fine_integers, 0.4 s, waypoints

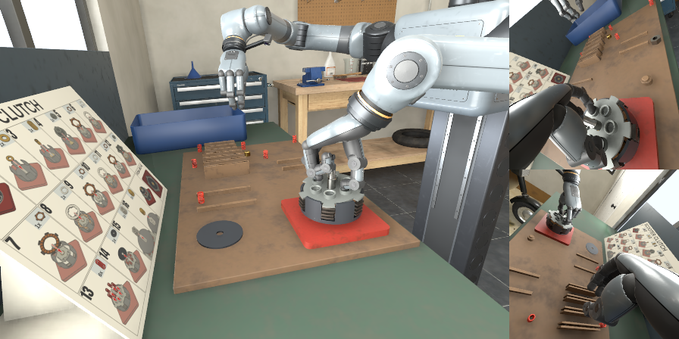R 584 -192 185, 0 0 -100, 53 85 0, 19, tips 17 29 123, 25 64 124, 6 65 124, -13 40 67. L 558 169 83, 5 5 -100, -46 89 2, 23, tips 17 -19 108, 26 -73 109, 6 -45 64, -14 -43 56. Base. Camera 849 541 310, -35 -86 -38, -92 40 -6
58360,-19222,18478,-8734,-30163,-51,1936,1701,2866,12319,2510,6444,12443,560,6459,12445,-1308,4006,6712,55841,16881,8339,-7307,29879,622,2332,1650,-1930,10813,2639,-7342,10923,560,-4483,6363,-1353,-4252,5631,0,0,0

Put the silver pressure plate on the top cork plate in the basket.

58342,-19242,18451,-8733,-30162,-52,1956,1674,2802,12349,2502,6456,12443,560,6476,12449,-1302,4005,6657,55816,16848,7612,-7375,30179,565,806,1876,-3199,10482,2538,-6182,10472,560,-4491,6365,-1332,-4182,5684,3,0,1
